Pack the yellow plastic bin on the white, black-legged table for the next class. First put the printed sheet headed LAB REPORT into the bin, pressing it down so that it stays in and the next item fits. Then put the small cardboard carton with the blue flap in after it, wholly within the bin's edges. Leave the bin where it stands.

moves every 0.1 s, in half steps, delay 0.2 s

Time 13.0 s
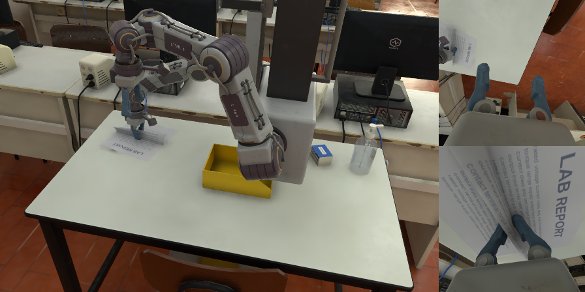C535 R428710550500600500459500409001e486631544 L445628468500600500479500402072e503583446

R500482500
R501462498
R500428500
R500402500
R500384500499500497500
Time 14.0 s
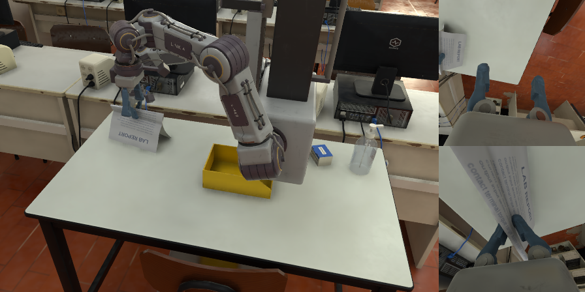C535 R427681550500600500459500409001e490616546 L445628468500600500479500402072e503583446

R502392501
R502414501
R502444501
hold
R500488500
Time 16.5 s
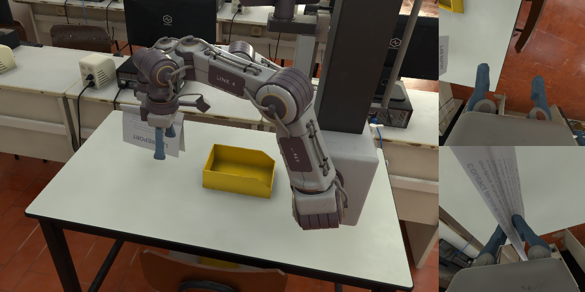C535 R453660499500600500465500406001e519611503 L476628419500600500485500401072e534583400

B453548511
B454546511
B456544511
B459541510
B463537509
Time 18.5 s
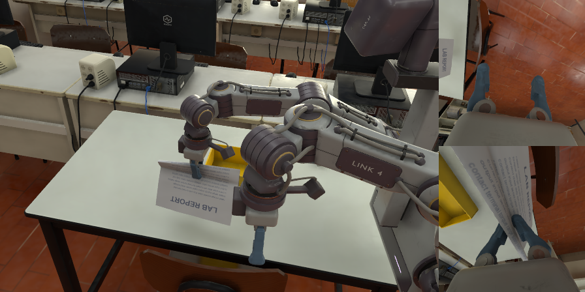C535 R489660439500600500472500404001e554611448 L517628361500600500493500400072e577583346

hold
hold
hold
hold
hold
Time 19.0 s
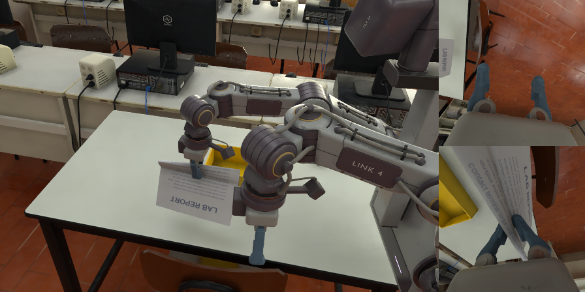C535 R489660439500600500472500404001e554611448 L517628360500600500493500400072e577583346

hold
hold
hold
hold
hold
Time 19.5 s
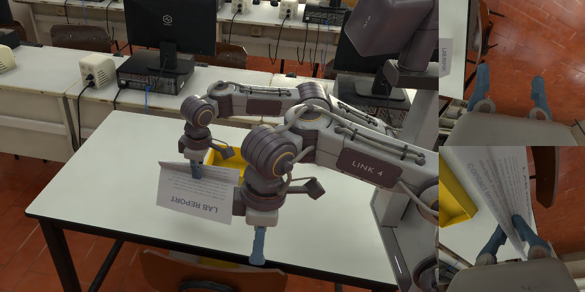C535 R489660439500600500472500404001e554611448 L517628360500600500493500400072e577583346

hold
hold
R519510516500498500500
R539522533500496500500
R567536558500494500500
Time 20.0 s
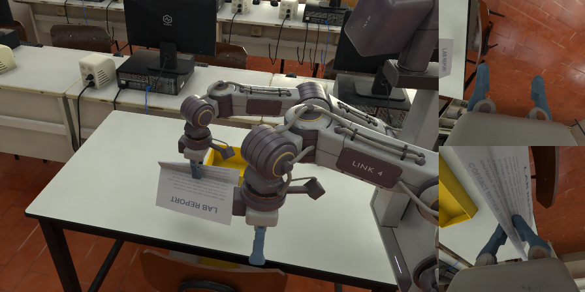C535 R489660439500600500472500404001e554610448 L517628360500600500493500400072e577583346

R590546579500494500500
R605550593498494499500
R609552600498494499500
R596552602
R576552606500496500500e510490498
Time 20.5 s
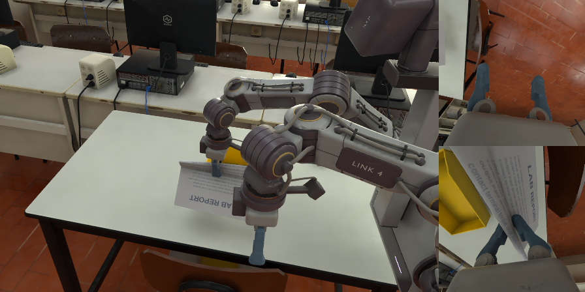C535 R505669454500600500477500403001e563599441 L517628360500600500493500400072e577583346

R555552608e495500522
R541552610
R531550612
R528548613
R525546614
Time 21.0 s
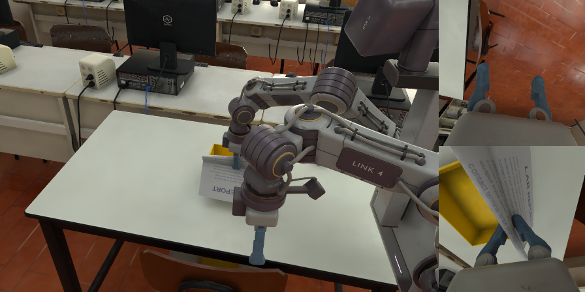C535 R517680475500600499478499402001e562599444 L517628360500600500493500400072e577583346

R525544614
R524546608
R521548600
R515558581
R508566560
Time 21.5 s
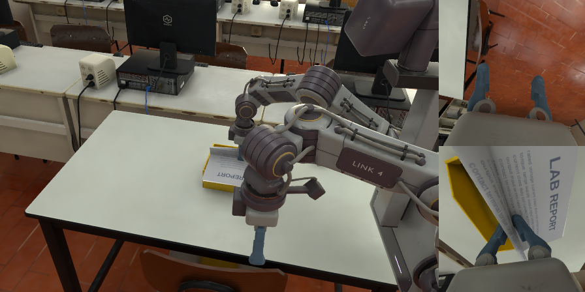C535 R522689497500600499478499402001e558605458 L517628360500600500493500400072e577583346

R500572531
R495572509
R495568497
R496562496
R497548496
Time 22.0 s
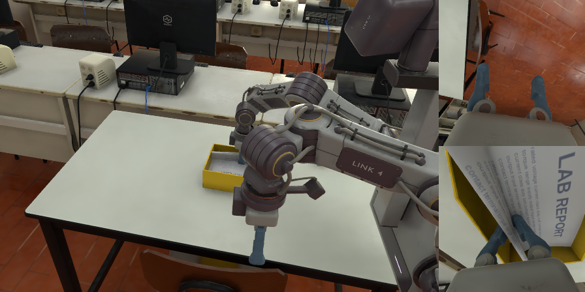C535 R522702504500600500478500402001e554614465 L517628360500600500493500400072e577583346

R499536497
hold
hold
R501510498
hold
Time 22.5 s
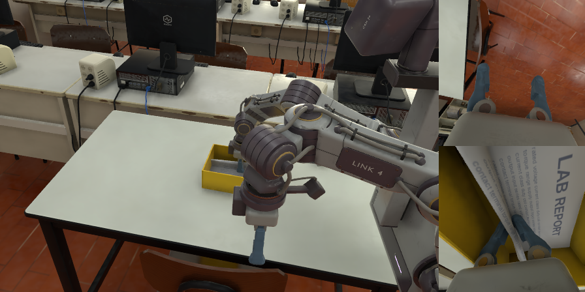C535 R522708503500600500478500402001e552617465 L517628361500600500493500400072e577583346

hold
hold
hold
hold
hold
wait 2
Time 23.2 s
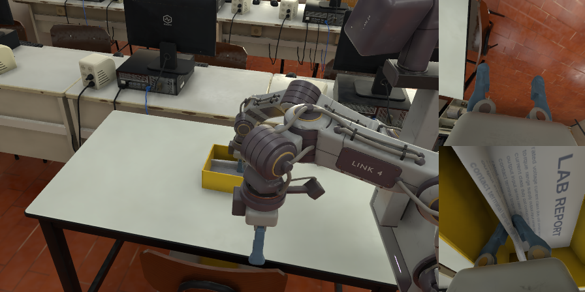C535 R522708504500600501478501402001e552617465 L517628361500600500493500400072e577583346

R501500498500500500500
hold
hold
hold
hold
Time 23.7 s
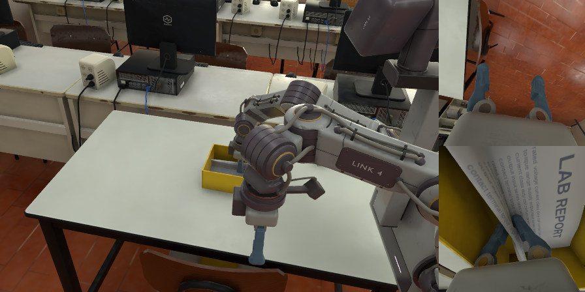C535 R522708503500600501478501402001e552617465 L517628360500600500493500400072e577583346

R500500500500500500531
R500500500
hold
hold
hold
hold
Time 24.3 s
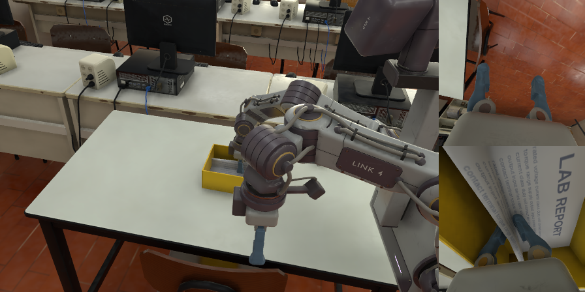C535 R522708503500600501478501402011e552617465 L517628360500600500493500400072e577583346

hold
hold
hold
R501492498498500499500
R499478497
R499454497
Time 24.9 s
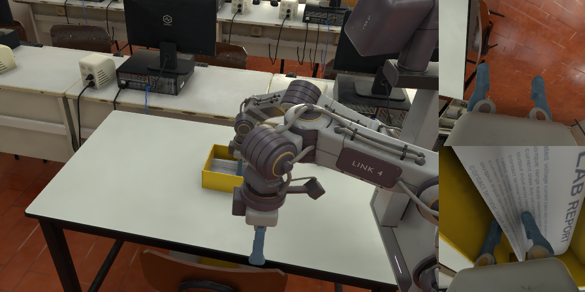C535 R522708503500600501478501402032e552617465 L517628360500600500493500400072e577583346

R501432498
R500408500
R500392500
R500394500
R500410500
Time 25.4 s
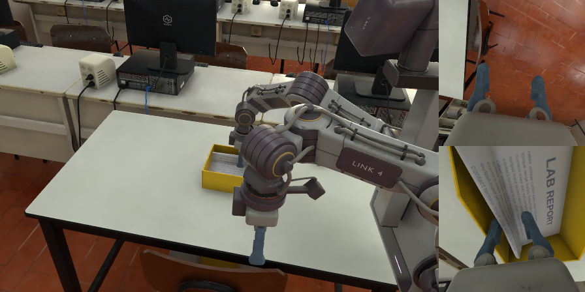C535 R522694503500600501478501402032e557609463 L517628360500600500493500400072e577583346

R501438498
R500466500498500499500
hold
R500494500
hold
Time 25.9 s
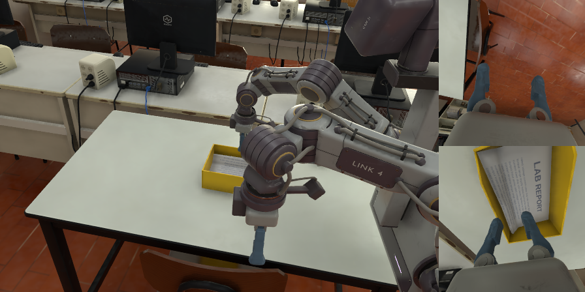C535 R522682503500600500478500402032e561603463 L517628360500600500493500400072e577583346

hold
R526502506500510500540
R554502516500524500500
R597502529500544500500
R630502539500560500500
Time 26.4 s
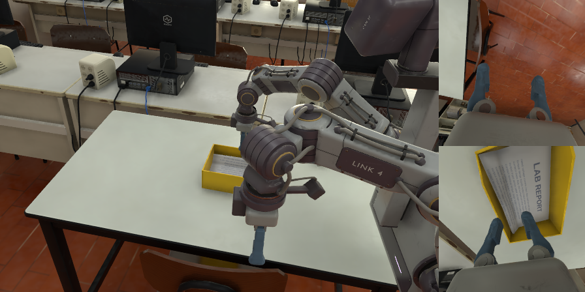C535 R525682504500600500474500403036e562601462 L517628360500600500493500400072e577583346

R654504546500570500500e533468501
R666504548500576500500e535470511
R670504550500578500500
R671504548501580498500
R672504549499580497500
